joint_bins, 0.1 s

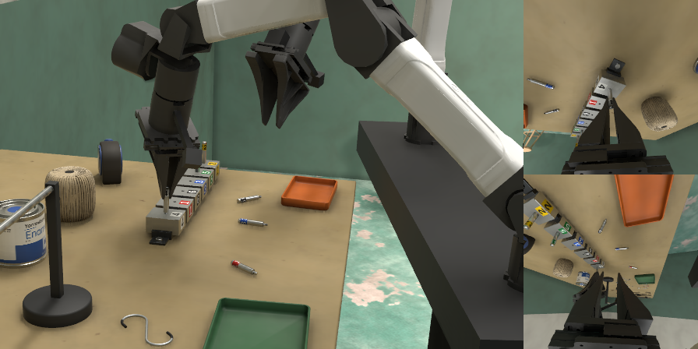R joints 30 -4 122 26 75 -20, 357 -96 142, 37 51 -78, -82 58 0, 24. L joints 28 51 55 56 79 -38, 515 48 67, 17 -31 -94, 93 37 5, 7. Camera 419 1121 461, -4 -95 -32, -100 2 4

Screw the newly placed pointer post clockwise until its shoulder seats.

128 128 128 128 128 128 80 128 127 130 123 134 158 75
